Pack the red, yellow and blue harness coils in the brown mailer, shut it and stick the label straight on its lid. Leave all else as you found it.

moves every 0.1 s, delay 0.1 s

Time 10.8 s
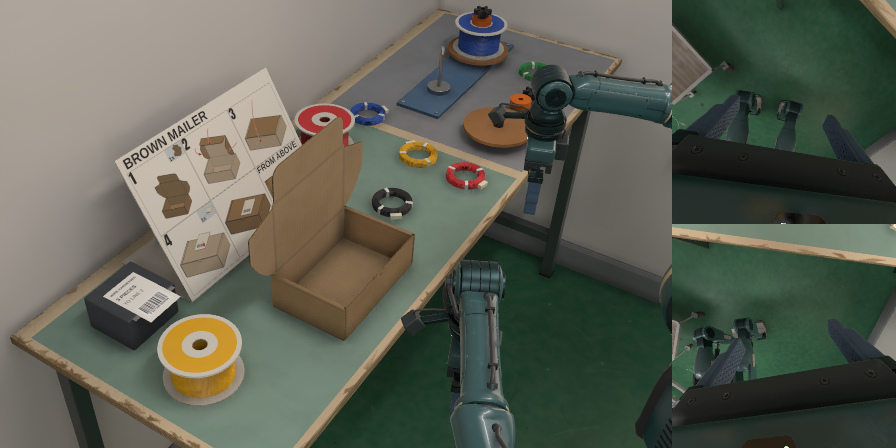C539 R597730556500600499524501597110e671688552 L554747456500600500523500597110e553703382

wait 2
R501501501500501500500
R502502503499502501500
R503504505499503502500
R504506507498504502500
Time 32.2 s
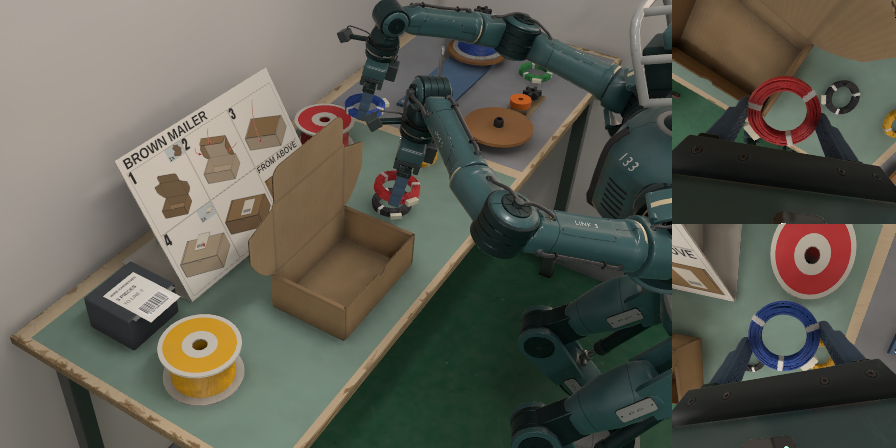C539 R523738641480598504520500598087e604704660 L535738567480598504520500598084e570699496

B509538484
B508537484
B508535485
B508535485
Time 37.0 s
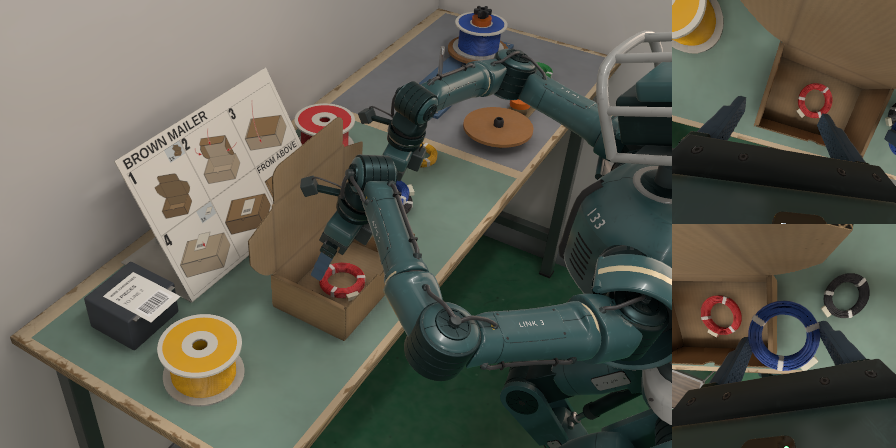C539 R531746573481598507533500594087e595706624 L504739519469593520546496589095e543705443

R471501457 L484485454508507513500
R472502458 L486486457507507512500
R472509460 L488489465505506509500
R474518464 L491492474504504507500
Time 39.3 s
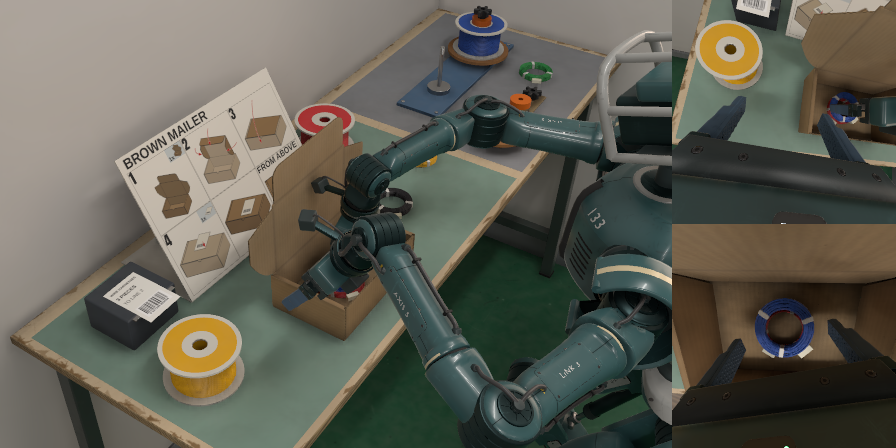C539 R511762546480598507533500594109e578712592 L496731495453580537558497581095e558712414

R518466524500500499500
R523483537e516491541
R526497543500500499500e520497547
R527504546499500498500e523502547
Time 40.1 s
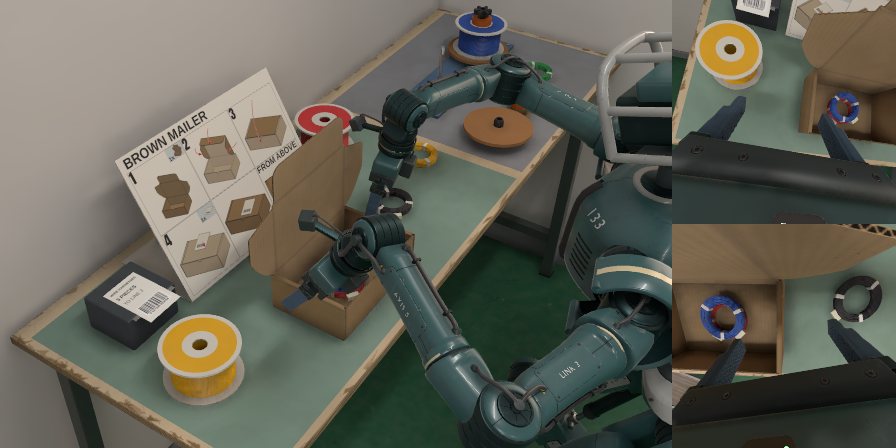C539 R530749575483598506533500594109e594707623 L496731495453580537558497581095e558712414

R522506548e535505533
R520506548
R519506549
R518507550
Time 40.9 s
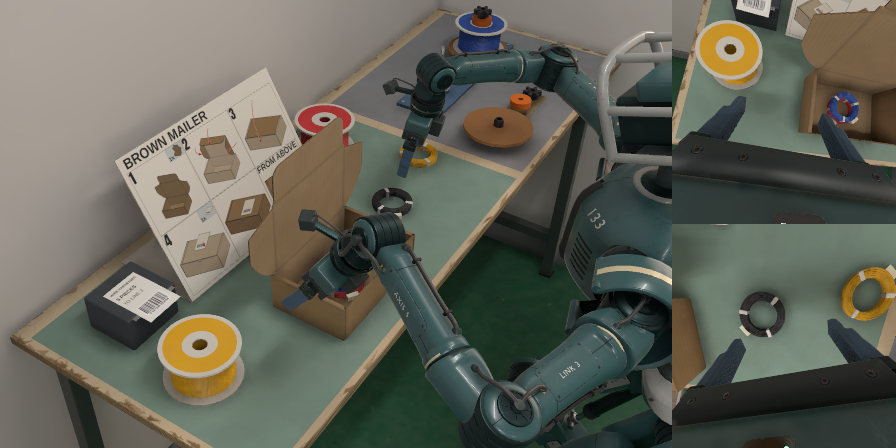C539 R548755619484598505533500595109e624714646 L496731495453580537558497581095e558712414

R516508550
R515508548500500498500
R514508546499500496500
R512506537499500495500
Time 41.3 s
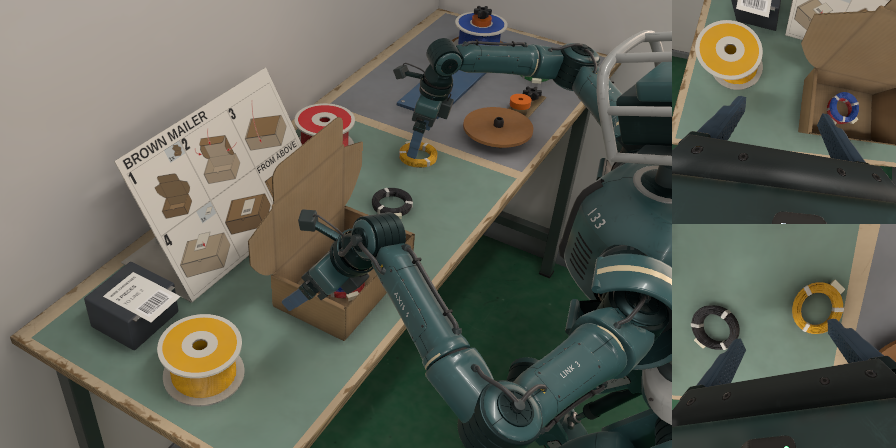C539 R554758641485599505533500595109e637716650 L496731495453580537558497581095e558711414

R508504526499500496500
R504502514
R501501504
hold
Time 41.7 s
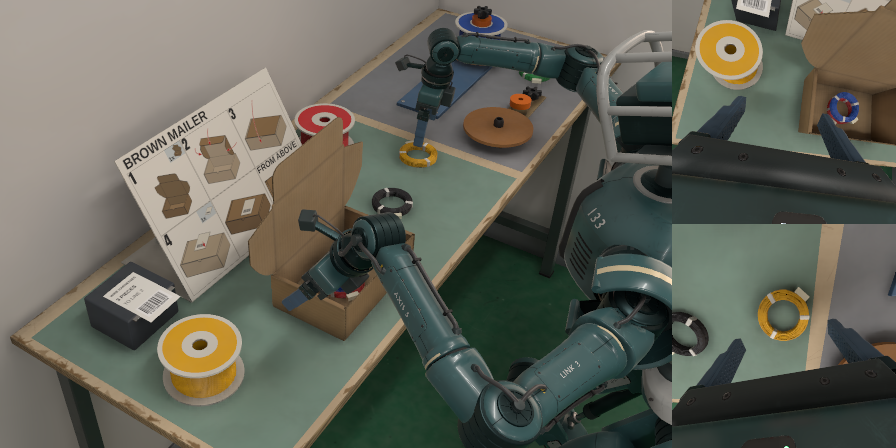C539 R558760653490599503532500595109e638717651 L496731495453580537558497581095e558711414

R500500500
R500502500
R498512500
R496523500
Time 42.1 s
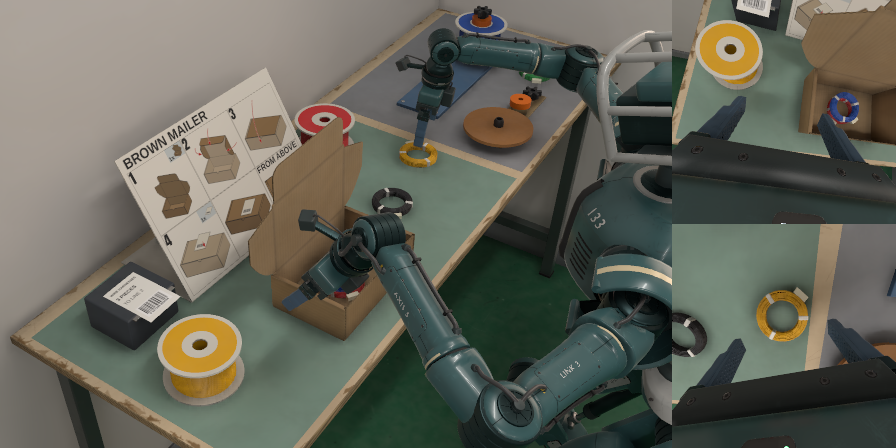C539 R558761653490599503533500595109e639717651 L496731495453580537558497581095e558711414

R496529500
R496529500
R497526500e498504500
R498522500
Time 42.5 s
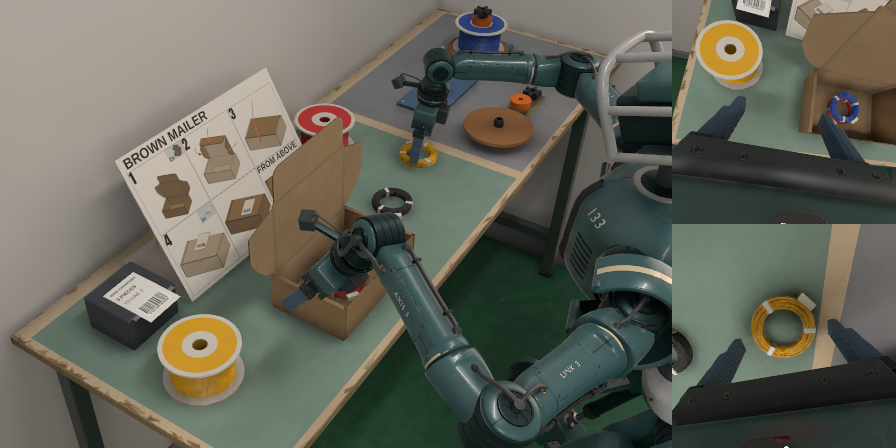C539 R556773653490599503533500595109e638721651 L496731495453580537558497581095e558711414

R499512500
hold
hold
R500500500500500500461
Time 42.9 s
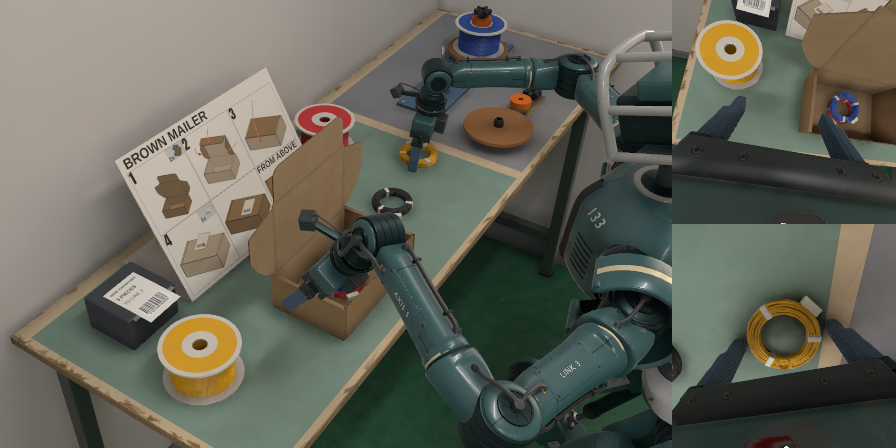C539 R556778653490599503533500595109e637722650 L496731495453580537558497581095e558711414

hold
hold
hold
hold
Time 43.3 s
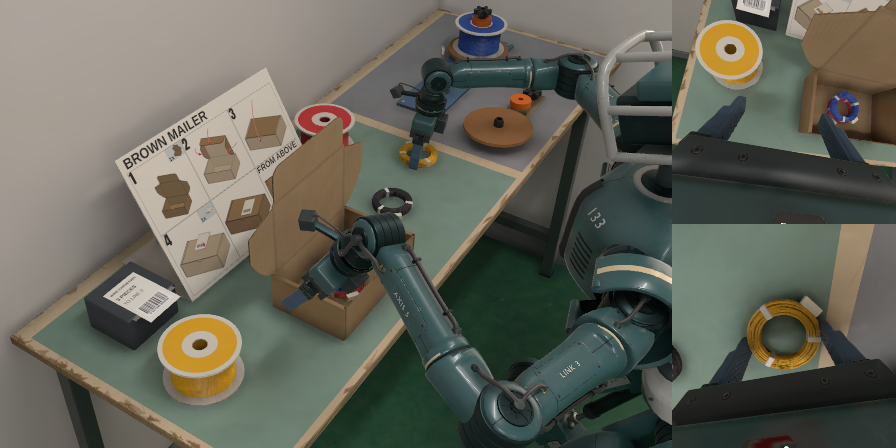C539 R556778653490599503532500595087e637722650 L496731495453580537558497581095e558711414

hold
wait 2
R500493500
R500480500
R497468495
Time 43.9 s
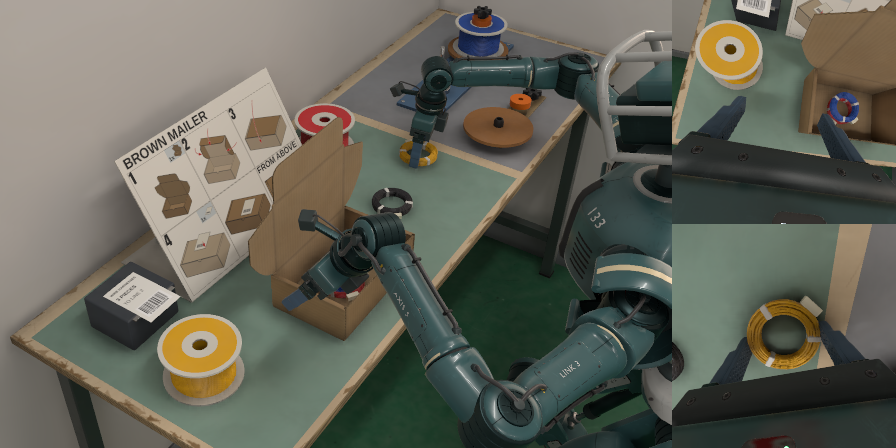C539 R556776653490599503533500595086e637721650 L496731495453580537558497581095e558711414

R493461486
R488464474501500501500
R482476462
R479485456500500501500e476491492
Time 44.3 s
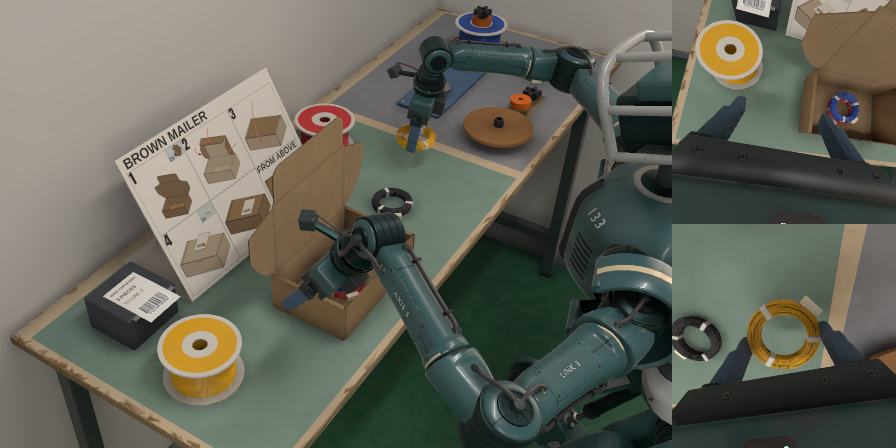C539 R552761645489599504533500595086e634717650 L496731495453580537558497581095e558711414

R478488456500500501500e473492490
R481488461500501502500e476492490
R486491469
R491495481500500501500
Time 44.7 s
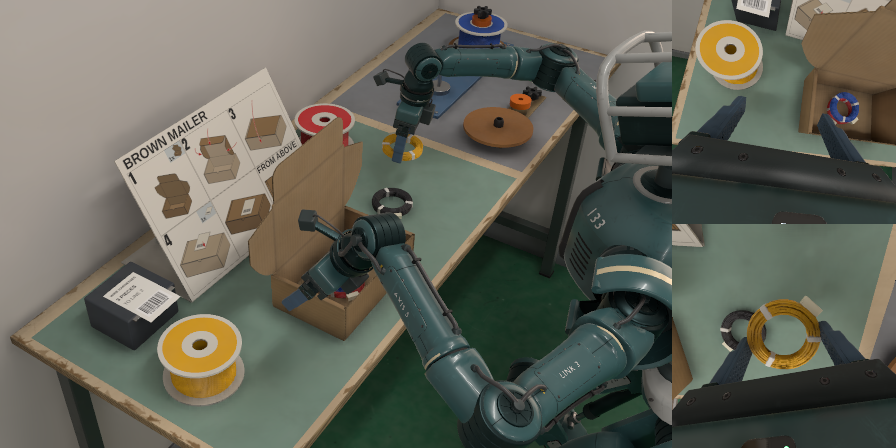C539 R543755627487599505533500594086e623714646 L496731495453580537558497581095e558712414

R496498492
hold
hold
R500500500
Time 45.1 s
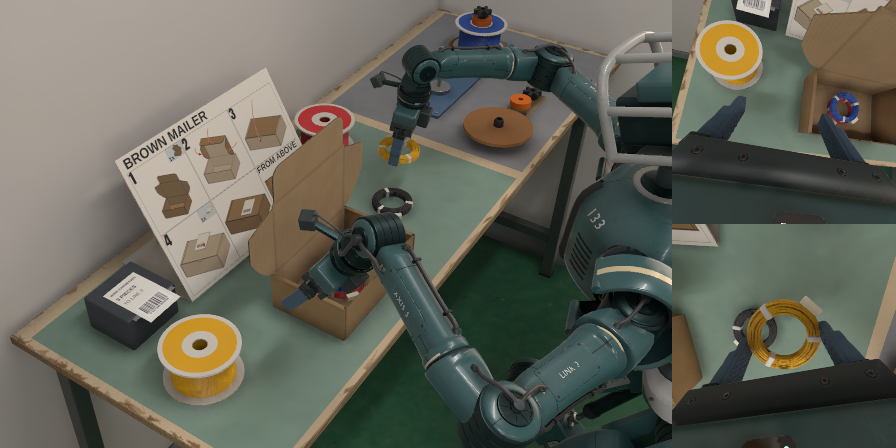C539 R542755624487599505533500594086e620713644 L496731495453580537558497581095e558712414

hold
B499503498
B498507495
B497513491
B496518488
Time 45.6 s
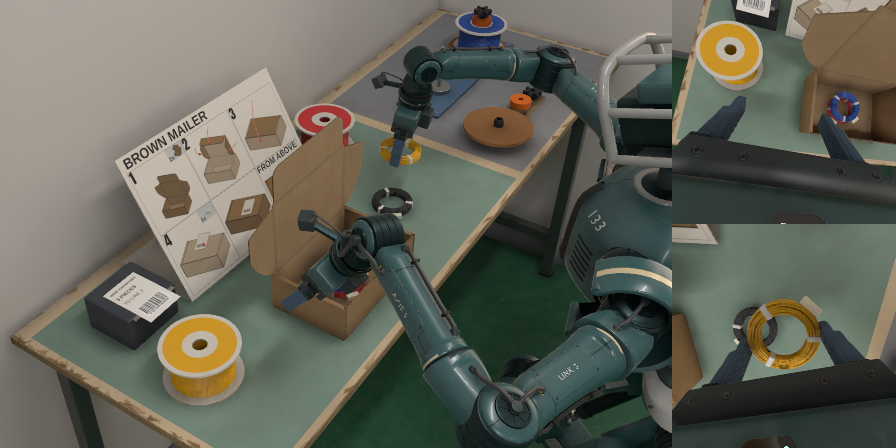C539 R543755623487599505534500594086e621713643 L495731494453580537559497581095e557712413

B495523485
B494526483
B493529480
B493532478
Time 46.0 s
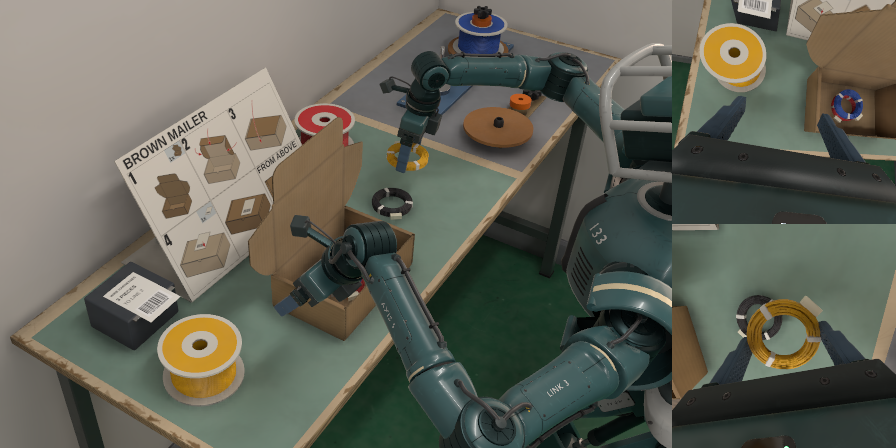C539 R547755617487599505539500592086e625713634 L493731491455580540563497578095e552712408

B492535477
B492536476
B492536476
B492535476
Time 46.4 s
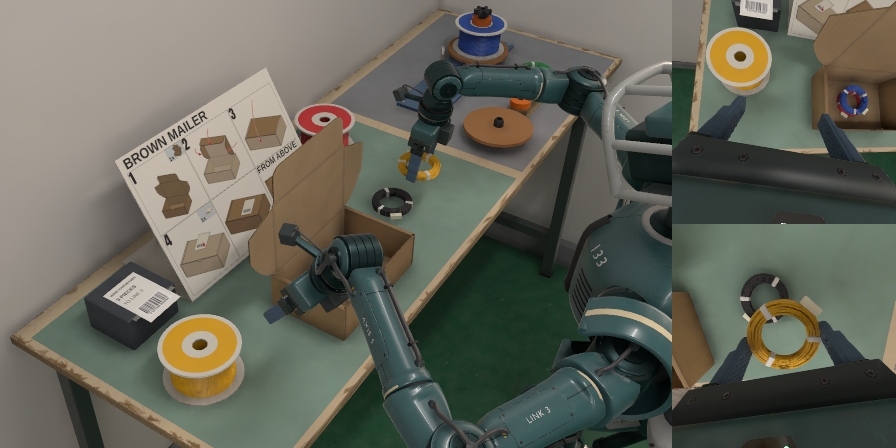C539 R552754608487599506545500589086e632713620 L489731486458580543568497573095e542712399

B492534477
B493533478
B494530480
B494526482
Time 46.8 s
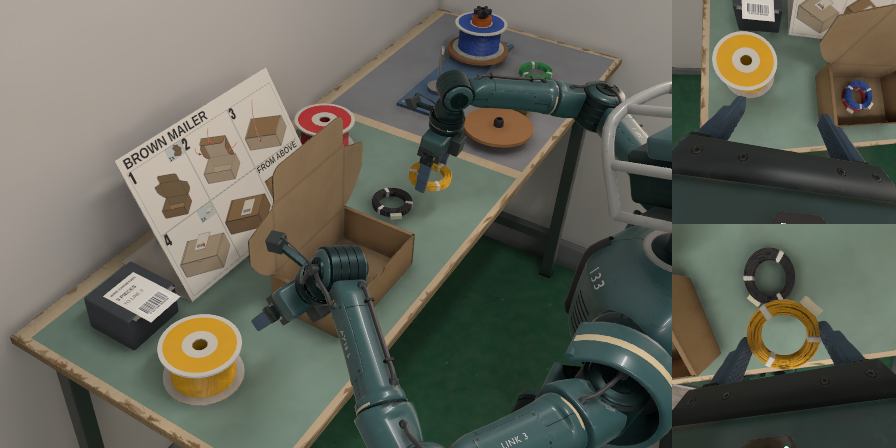C539 R557755599488599507551500586086e637713605 L486731482461580546573497568095e532712391

B494522485
B495518488
B497514491
B499509494
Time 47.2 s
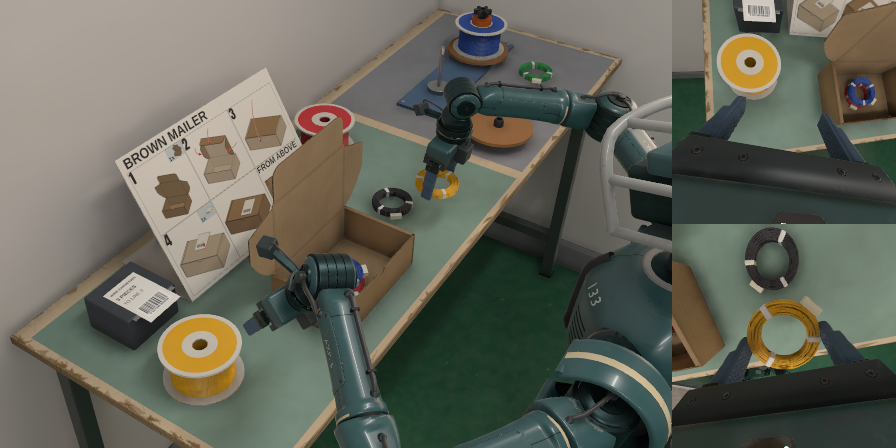C539 R559754593488599508555500583086e640713595 L483731480463580547576497565095e525712387

hold
hold
hold
hold
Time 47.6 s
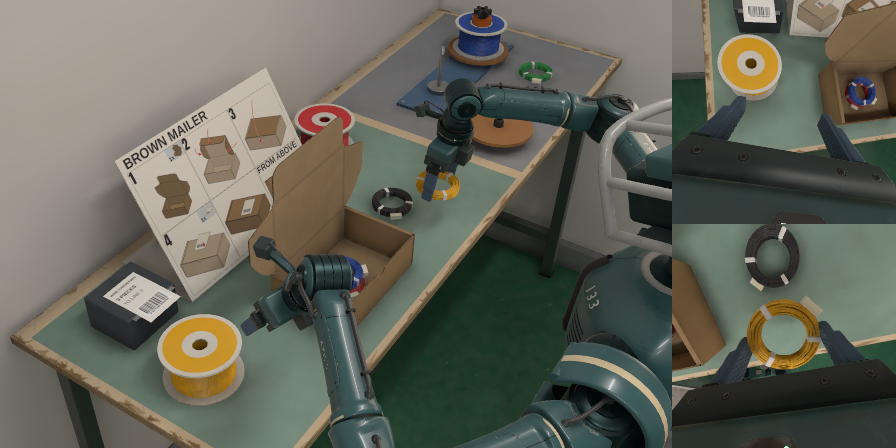C539 R560755593488599508556500583086e640713593 L483731480464580548577497564095e523712386

hold
R491496491
R482492480
R474489471
R469487466
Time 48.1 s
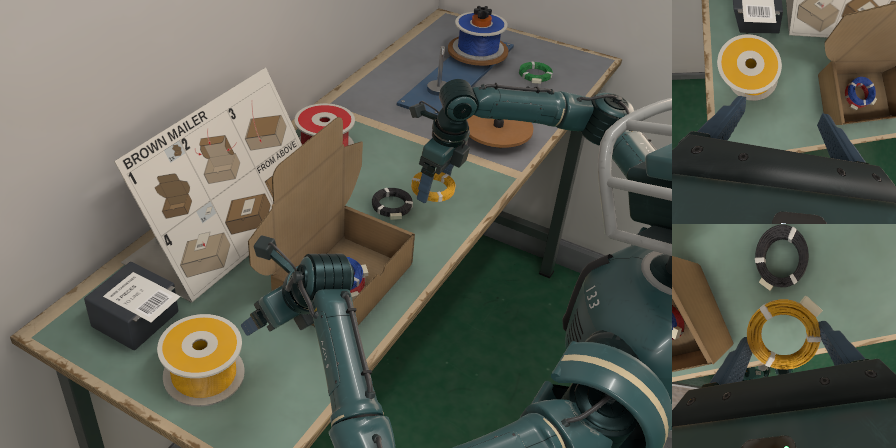C539 R556753588488599508556500583086e636712592 L483731480464580548577497564095e523712386

R466487463499500499500
R464488462e459488479
R464492463
R463496463
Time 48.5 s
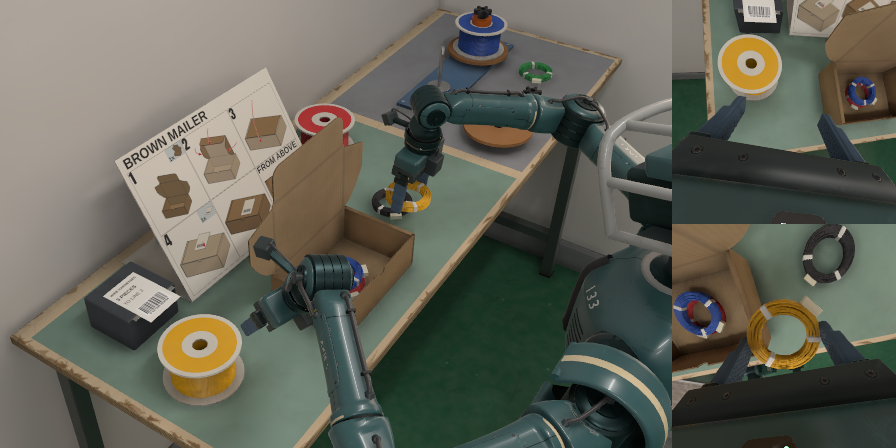C539 R541748573490599507556500583086e619708585 L483731479464580548577497564095e523712386

R463500464500500500500
R463501463 L500500502
R464503463499500500500 L499499514502502502500
R466507465e467499462 L497497529504503504500
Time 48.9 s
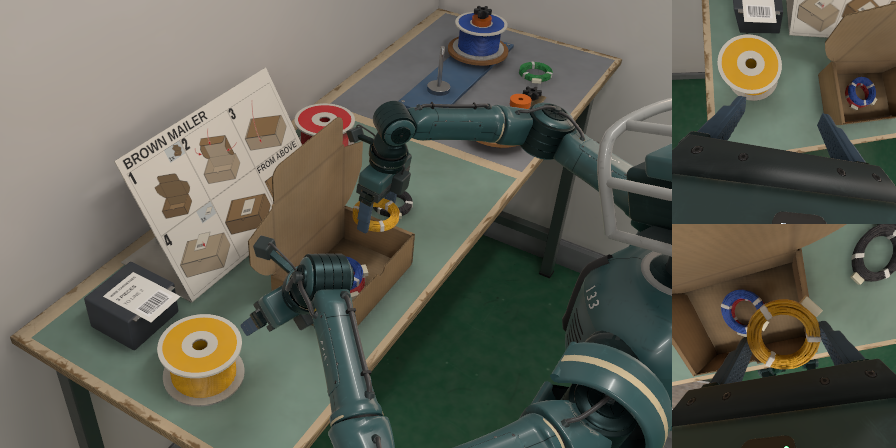C539 R524747556490599507556500583086e601707572 L483731480464580548577497564095e523712386

R472522475500500500500e474505469 L495496543506505505500
R480536487500500500500 L495496552507506506500
R489540497 L495496555507506507500
R495534501 L495495552507506507500
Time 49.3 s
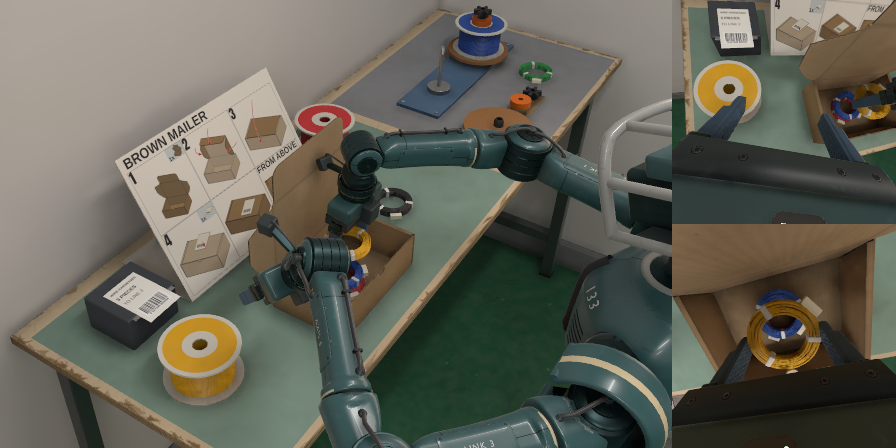C539 R512756545491599506556500583086e590710559 L481730497462573556581498558095e518711397

R498526501 L496495542506505505500
R499520501500500500523 L497497530504503504500
R500511500 L499498516
R500503500 L500500504501500501500
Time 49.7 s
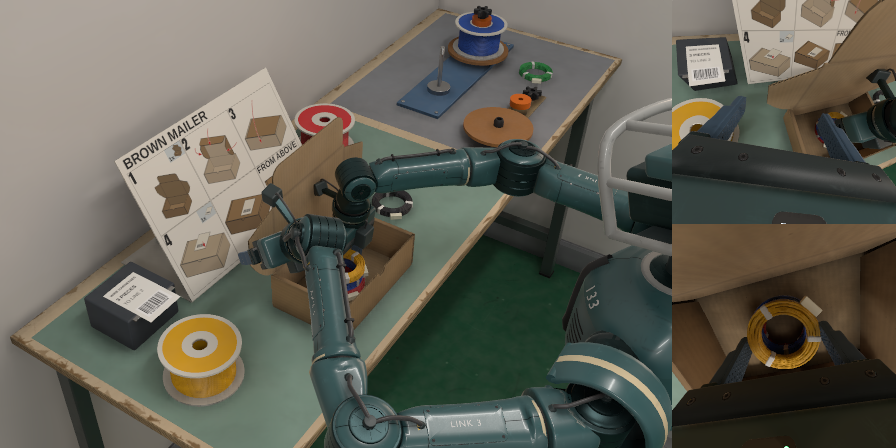C539 R511769545491599506556500583091e589717558 L479728516460565565585500552095e515712410

hold
hold
hold
R501498500
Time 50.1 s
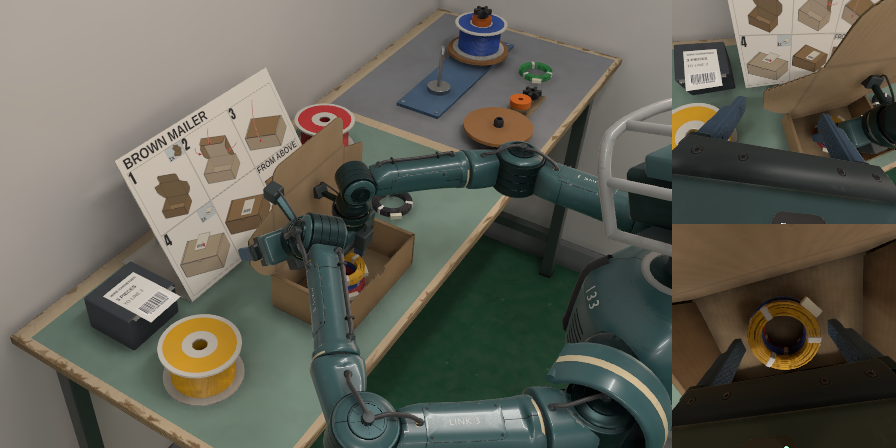C539 R511770545491599506556500583109e589717558 L479728517460564565585500552095e515712410

R502487499
R502474499
R504462499 L500499500
R506454500501499501486e505474502
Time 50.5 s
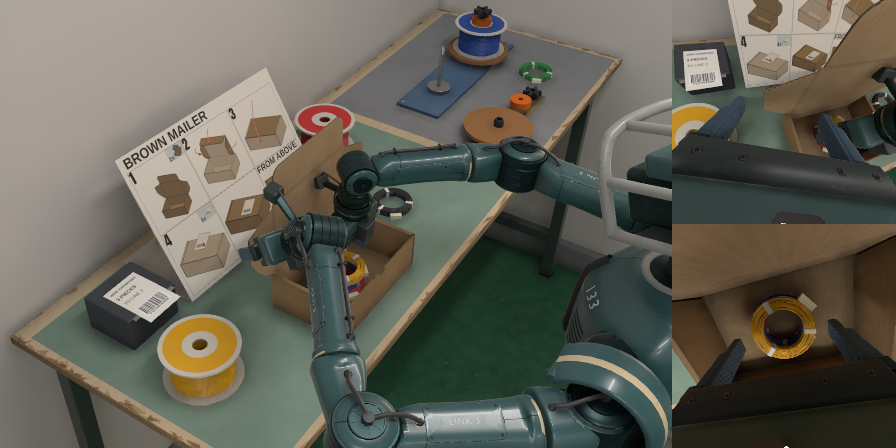C539 R511762545491599506556500583109e590715559 L479728517460564565585500552095e515712410

R510454511502497505500e515474516 Le501497499
R513459522503495509500
R515468531505493512500
R516475534506492514500
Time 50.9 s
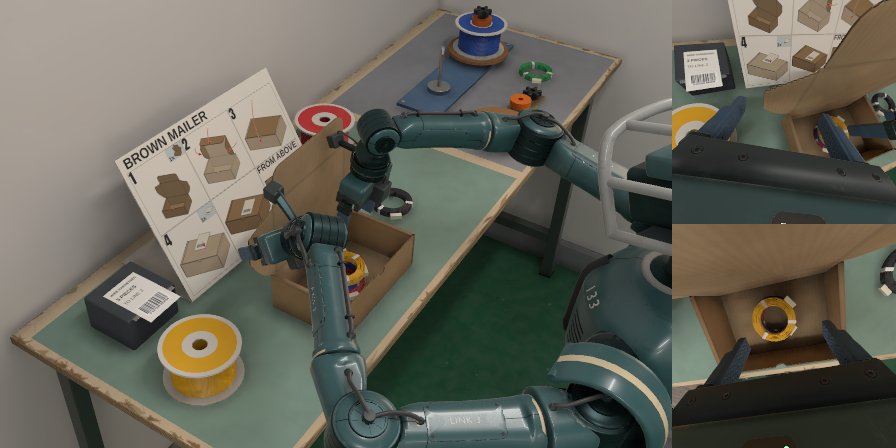C539 R516743551481598509551502586095e596705565 L479728517460564565585500552095e515711410

R516479535505492515500
R515481534505491514500
R513485531506491514500e539501526
R511487529506492514500
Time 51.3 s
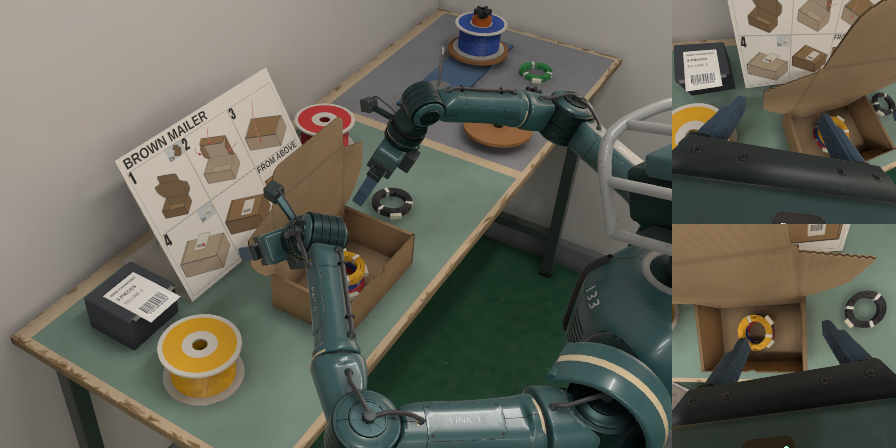C539 R523734566458590513538504592095e613704581 L479728517460564565585500552095e515712410

R509490527505492514500 L500500500
R505493526505491514500
R501495523506492514500
R499496519506492514500
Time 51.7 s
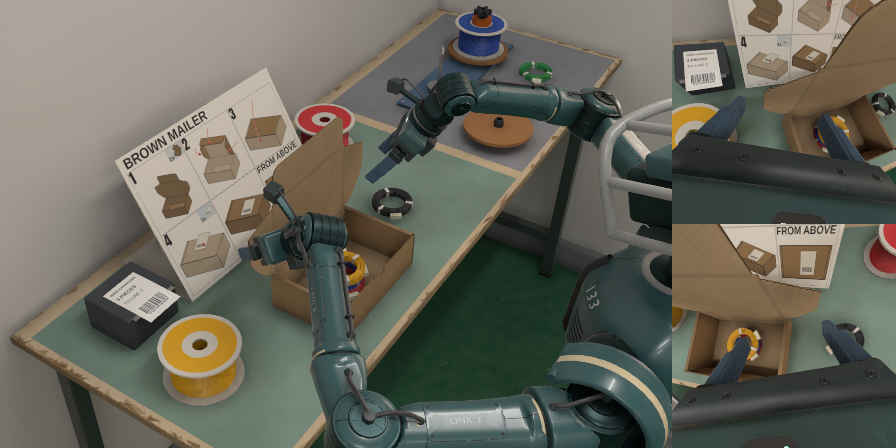C539 R526730578438577513525503597095e629707589 L479728517460564565585500552095e515712410

R498497516505493513500
R498498513504495510500
R499499507502497505500
hold
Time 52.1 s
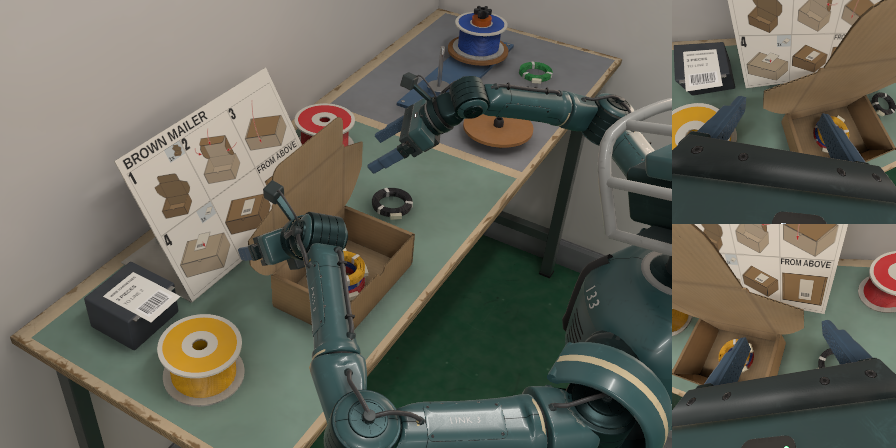C539 R526729585425565512516500599095e638713593 L479728517460564565585500552095e515712410

hold
hold
R490508501500500500500 L495508508
R480515501 L490516515
R477519501500499500500 L488521518
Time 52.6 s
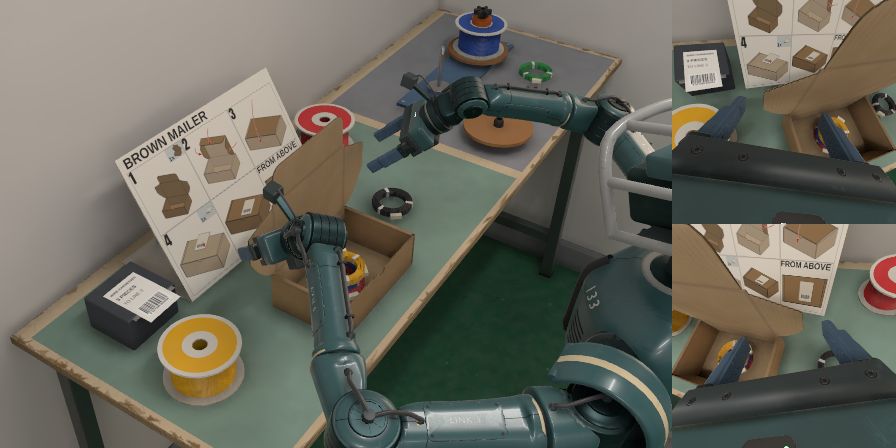C539 R524729585424564512515500599095e637714593 L478729518460564565585500552095e515712411

R479518502 L489519518
R481516502 L490516516
R484513502500500500485 L492513513501500500485
R491507498 L498507509
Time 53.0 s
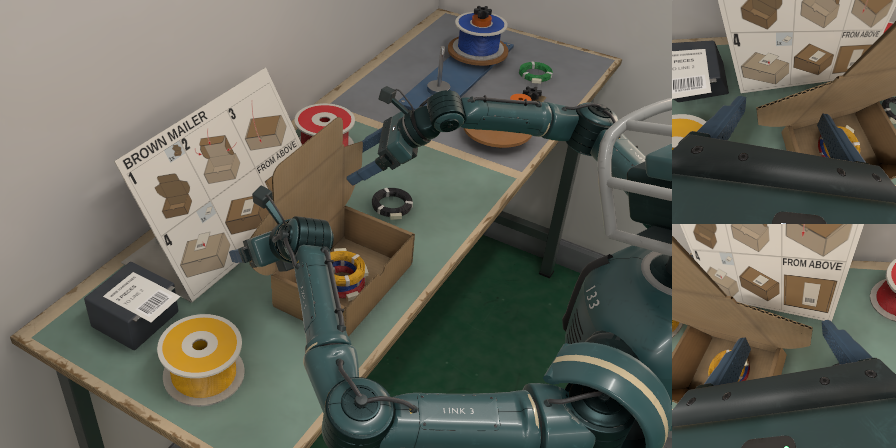C539 R515737586424564511514500599095e630717591 L473737526460564565585500552095e514715419

R497502494500502500483 L505502506500498500488
R502499494500508500500e499493499 L506499501500491500500
R506500496500515500500 L506500497500485500500e500493505
R506499495500518500500 L506500496500482500500e501490506
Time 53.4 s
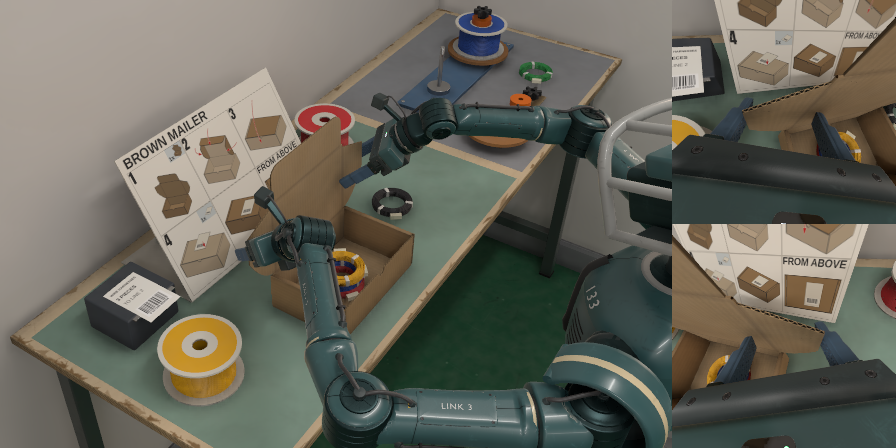C539 R512739584425564515520500598078e627717590 L474739528456564563582500557078e514716422

R506499494500519501495 L507500496500481500495e501491510
R506500493500519500500 L509500497500481500500e501495514
R505500489500517500487 L512500499500483499487
R506500486500511500500 L515500499500489499500
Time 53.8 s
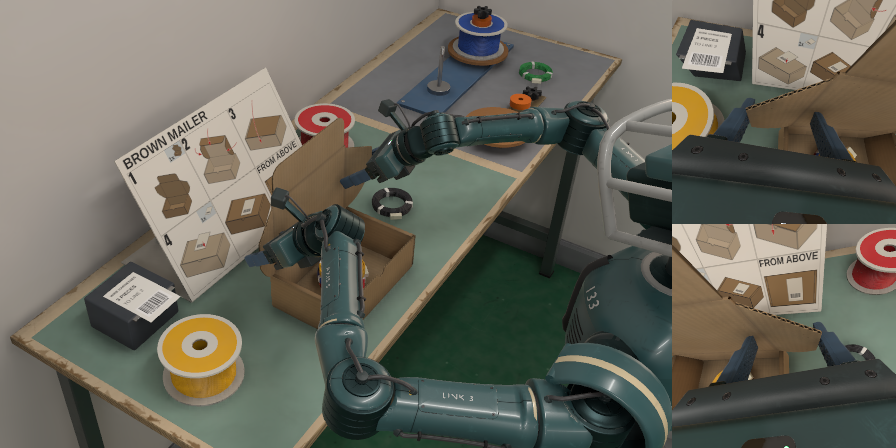C539 R516739583432564536547500588074e624714588 L477739526440564548563500578074e514713426

R506501484499503500483 L517501501500497500480
R505501486 L515502501
R504502488500499500484 L512502501500501499478
R502502488 L510502502
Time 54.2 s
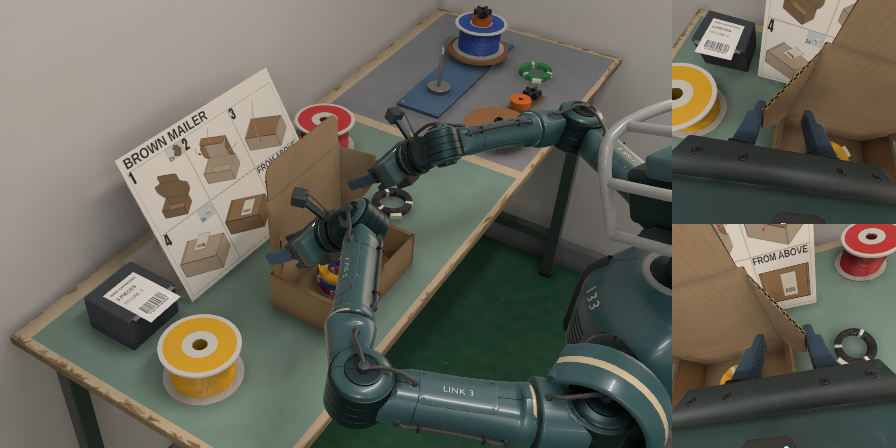C539 R519739577436564542555500583049e621713587 L483739525435564542555501584046e514712428

R501502490500500499485 L509502502500500499480
R499501491 L508501503500500500500
R498500492499500500488 L506501504500500500478
R496500491 L504501504500497500500
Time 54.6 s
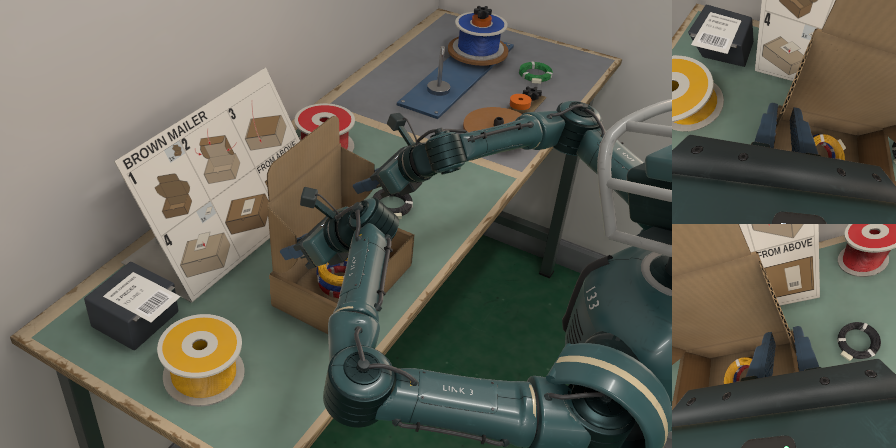C539 R519739573436564543555500583025e620713586 L486739526436564542555500584017e514712429

R494500490 L503500503500493500500
R496500493
hold
R502501497501499501500 L502502499502500503500
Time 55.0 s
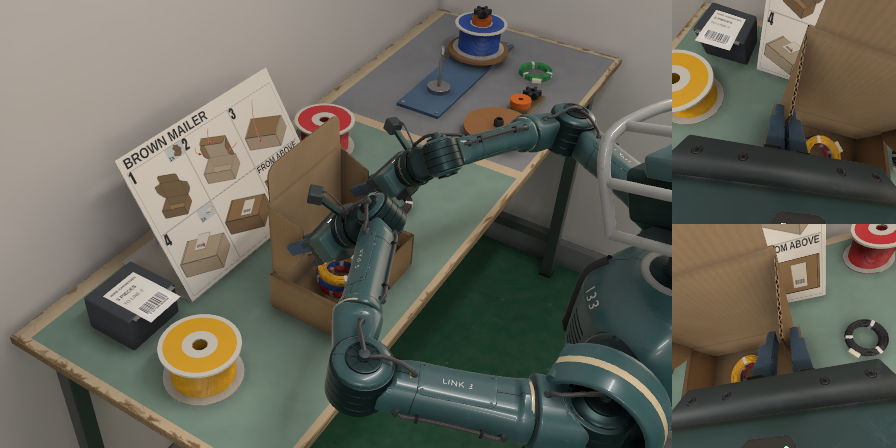C539 R518739570436564542555500583017e617713585 L488739527433564538549500587002e515711433

R504503496502499502500 L504503497505500506500
R506505496502500503500 L506505496507500510500
R507507495502500503500 L508507495508500512500
R508508495502500503500 L508508495509500513500e498511490
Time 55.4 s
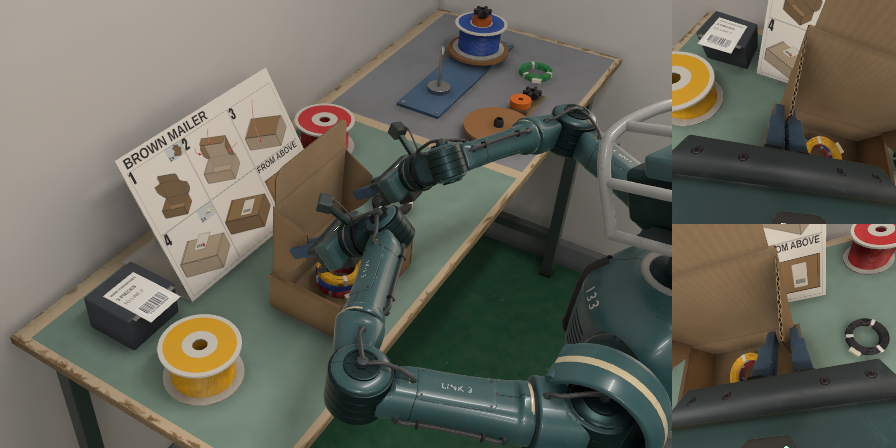C539 R519741568434562543555500583017e619714585 L489741526427555541549500587002e514714430

R508508495503500504500 L508508496509501513500e499509493
R507509495503500504500 L508509496509501513500
R506510496502500504500 L507509496509501513500
R507509499502499504500 L506509496508502512500
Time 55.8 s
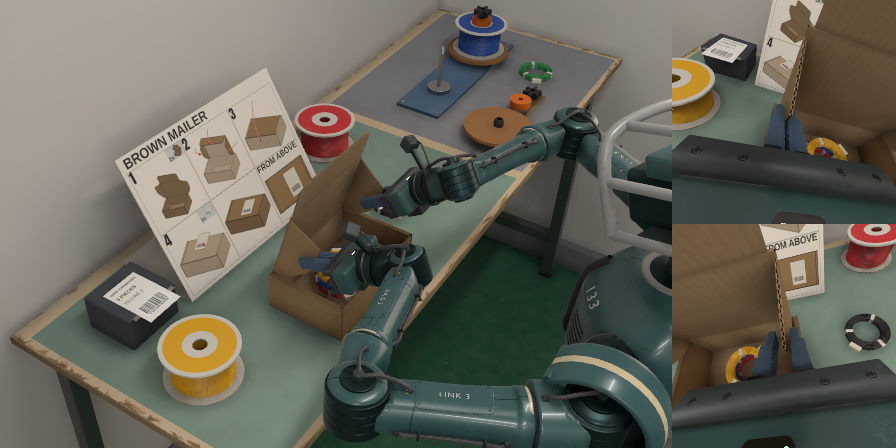C539 R523744566431556546555500583017e621717587 L493744524418533547549498587002e514719427

R508508501502499503500 L505509496506504512500
R508508502502500503500 L505508496505504512500
R507507502e507502504 L504508496505504510500
R504504502501500501500e504500502 L502505498503502506500
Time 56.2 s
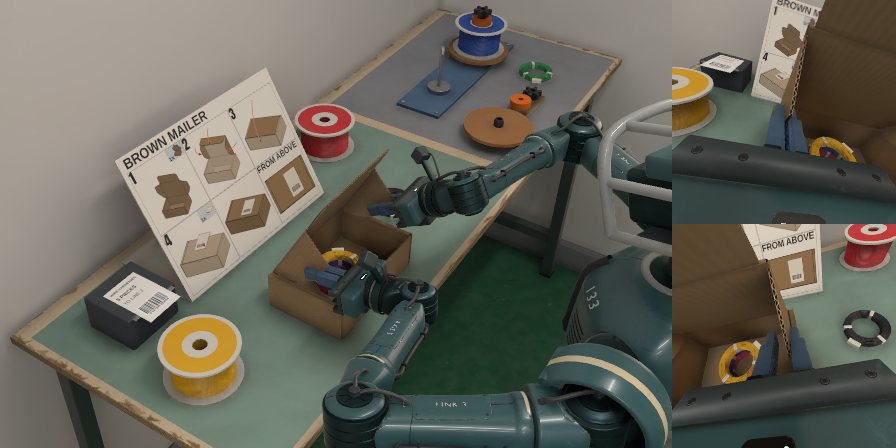C539 R526748566428551547555500584016e624720588 L495748522416512553553499585002e514726425

Re502499501
hold
hold
hold
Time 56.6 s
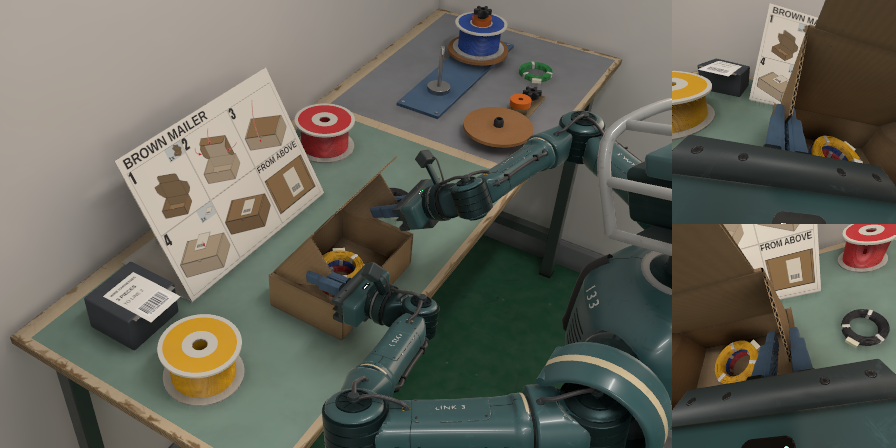C539 R527749567428550548555500584016e625720589 L495749521417507555555500584002e514727424

hold
R500500501
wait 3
R506490496500500500506
R513478492
R520467490498502500500
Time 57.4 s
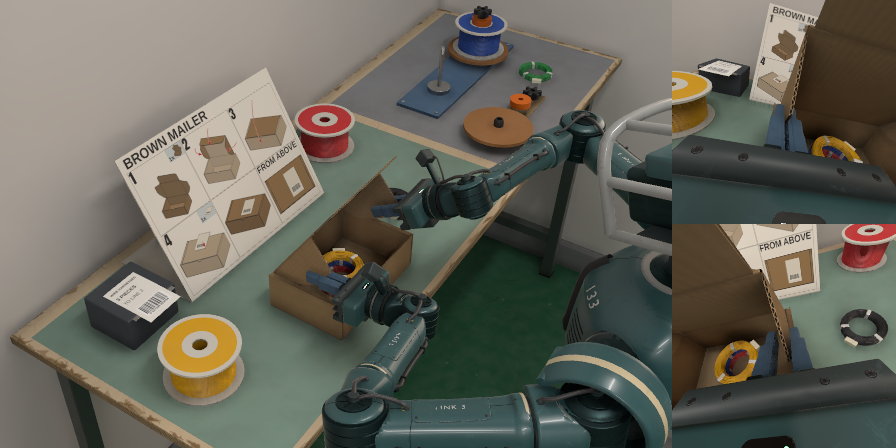C539 R528747566428550548555500584021e626719589 L495749521417507555555500584002e514727424

R525463490496504501500e508481502
R527468495493507501500e509483502
R526475502489511501500e508487501
R525479505487513501500e509490502
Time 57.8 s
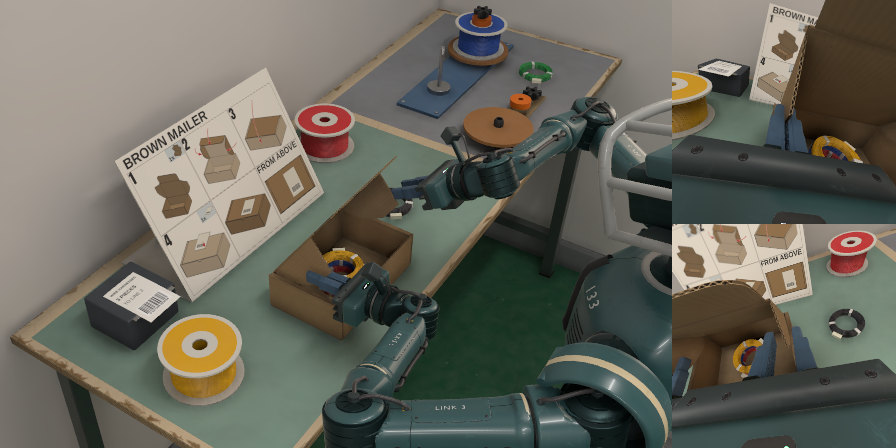C539 R538733563430552549560505580022e629712590 L495749521417507555555500584002e514727424

R524481506487513501500e509492502
R522482506488513502500e508491501
R519483506488513502540e506493501
R514482506487513501540e502491499
